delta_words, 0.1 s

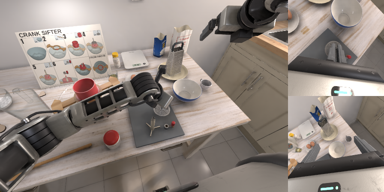R 256 177 403, 8 71 70, 99 0 -11, 110. L 83 399 317, 40 81 43, 74 0 -68, 7. Base. Head -16 50. Camera 519, 0 76 64, 100 0 0

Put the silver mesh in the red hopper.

R right 0 L left 41 up 31 away 3 ccw 4 close 7 B500500500
